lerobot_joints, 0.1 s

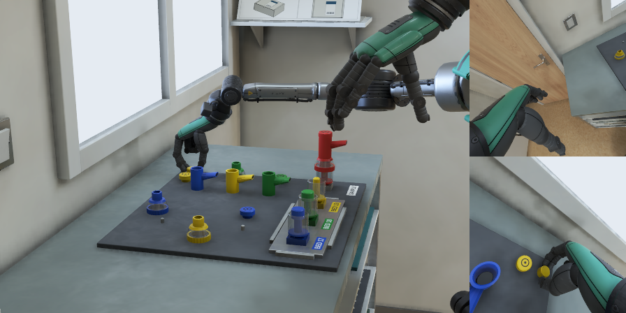R joints 78 52 -64 47 -120 57 -156, 655 -545 30, -1 0 -100, 88 -47 -1, 22, tips 15 29 125, 24 67 125, 7 65 126, -10 41 66, -22 39 60. L joints 110 68 -57 116 86 -104 46, 422 265 336, -1 0 -100, -100 -3 1, 96, tips 15 12 123, 21 -106 124, 4 -106 125, -13 -107 122, -28 -104 102. Torso joints 259. Base. Camera 678 1174 553, -7 -96 -28, -100 8 -2
{"right_j1.pos": 78.3, "right_j2.pos": 52.2, "right_j3.pos": -64.0, "right_j4.pos": 47.1, "right_j5.pos": -120.5, "right_j6.pos": 56.9, "right_j7.pos": -155.7, "right_grip.pos": 23, "right_thumb_x.pos": 15.4, "right_thumb_y.pos": 28.7, "right_thumb_z.pos": 124.8, "right_index_x.pos": 23.7, "right_index_y.pos": 67.0, "right_index_z.pos": 125.3, "right_middle_x.pos": 6.5, "right_middle_y.pos": 64.6, "right_middle_z.pos": 125.7, "right_ring_x.pos": -9.9, "right_ring_y.pos": 40.5, "right_ring_z.pos": 66.2, "right_little_x.pos": -21.5, "right_little_y.pos": 39.1, "right_little_z.pos": 59.7, "left_j1.pos": 109.7, "left_j2.pos": 68.0, "left_j3.pos": -57.3, "left_j4.pos": 116.0, "left_j5.pos": 86.5, "left_j6.pos": -104.5, "left_j7.pos": 46.4, "left_grip.pos": 100, "left_thumb_x.pos": 15.1, "left_thumb_y.pos": 12.0, "left_thumb_z.pos": 123.1, "left_index_x.pos": 21.1, "left_index_y.pos": -105.7, "left_index_z.pos": 124.2, "left_middle_x.pos": 4.0, "left_middle_y.pos": -106.2, "left_middle_z.pos": 125.3, "left_ring_x.pos": -12.5, "left_ring_y.pos": -106.9, "left_ring_z.pos": 121.6, "left_little_x.pos": -28.1, "left_little_y.pos": -104.4, "left_little_z.pos": 102.2, "t1.pos": 259.0, "forward.pos": 0.0, "left.pos": 0.0, "turn_left.pos": 0.0}

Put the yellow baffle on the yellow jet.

{"right_j1.pos": 78.3, "right_j2.pos": 52.2, "right_j3.pos": -64.0, "right_j4.pos": 47.1, "right_j5.pos": -120.5, "right_j6.pos": 56.9, "right_j7.pos": -155.7, "right_grip.pos": 17, "right_thumb_x.pos": 15.4, "right_thumb_y.pos": 30.6, "right_thumb_z.pos": 124.8, "right_index_x.pos": 23.7, "right_index_y.pos": 62.0, "right_index_z.pos": 125.2, "right_middle_x.pos": 6.5, "right_middle_y.pos": 61.6, "right_middle_z.pos": 125.7, "right_ring_x.pos": -9.9, "right_ring_y.pos": 40.5, "right_ring_z.pos": 66.3, "right_little_x.pos": -21.3, "right_little_y.pos": 39.1, "right_little_z.pos": 59.7, "left_j1.pos": 109.7, "left_j2.pos": 68.0, "left_j3.pos": -57.3, "left_j4.pos": 115.9, "left_j5.pos": 86.5, "left_j6.pos": -104.5, "left_j7.pos": 46.4, "left_grip.pos": 100, "left_thumb_x.pos": 15.1, "left_thumb_y.pos": 12.0, "left_thumb_z.pos": 123.1, "left_index_x.pos": 21.1, "left_index_y.pos": -105.7, "left_index_z.pos": 124.2, "left_middle_x.pos": 4.0, "left_middle_y.pos": -106.2, "left_middle_z.pos": 125.3, "left_ring_x.pos": -12.5, "left_ring_y.pos": -106.9, "left_ring_z.pos": 121.6, "left_little_x.pos": -28.1, "left_little_y.pos": -104.4, "left_little_z.pos": 102.2, "t1.pos": 259.0, "forward.pos": 0.0, "left.pos": 0.0, "turn_left.pos": 0.0}
